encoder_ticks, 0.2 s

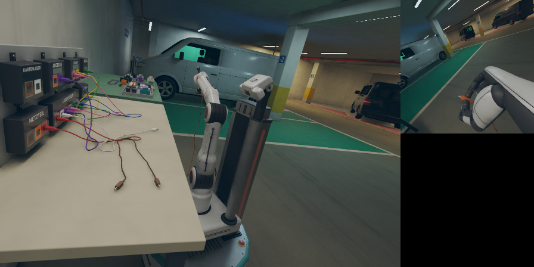R joints 105 -6 85 -52 55 95, -190 -603 982, -4 -83 -55, -100 5 1, 0, tips 27 51 154, 26 78 157, 9 64 88, -15 62 79, -32 59 72. Torso joints 48. Base. Camera 639 824 1210, -50 -81 -31, -86 47 18
3246,1981,3014,1455,2672,3129,0,27,51,154,26,78,157,9,64,88,-15,62,79,-32,59,72,48,0,0,2048

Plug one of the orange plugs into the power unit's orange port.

3241,1970,2970,1491,2668,3104,0,30,70,145,30,60,146,9,64,89,-15,61,79,-31,60,71,48,0,0,2048
